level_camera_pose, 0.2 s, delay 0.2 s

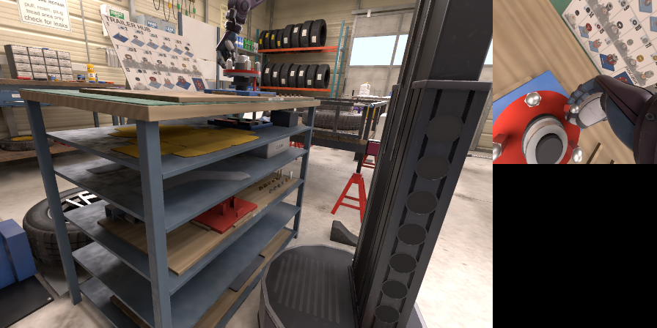R -69 -88 957, 35 93 -13, -87 37 31, 15, tips 11 25 104, 20 51 105, 5 55 104, -8 34 49, -18 34 44. Base. Camera 891, 2 30 95, 100 -5 0
R483478489535593487413537531015t500500500i500500500m500500500r500500500l500500500 B500500500

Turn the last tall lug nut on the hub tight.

R483478490508593463481538591001t502506498i499498499m500497499r500501499l500501499
